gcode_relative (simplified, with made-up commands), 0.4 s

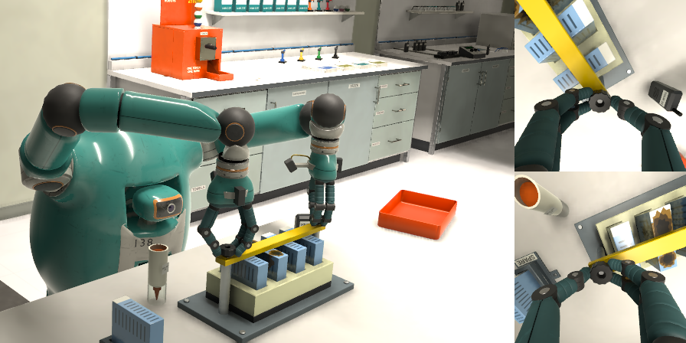R 511 -132 151, -1 1 -100, 32 95 0, 22, tips 0 -20 145, 12 18 147, -12 19 146. L 510 141 151, 0 -1 -100, -81 58 0, 23, tips 0 22 145, 12 -18 146, -12 -19 146. Base. Camera 1349 -989 676, -64 71 -30, 72 69 7

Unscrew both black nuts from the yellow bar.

T1 G91 G1 X-0.3 Y1.0 Z0.5 A0.2 B-0.4 C44.7 S6.7
T1 M100 (thumb) 0.0 1.9 -0.5
T1 M100 (index) 0.0 -1.3 -0.3
T1 M100 (middle) 0.0 -1.4 -0.3
T2 G91 G1 X0.7 Y0.2 Z0.4 A0.1 B0.1 C45.0 S8.4
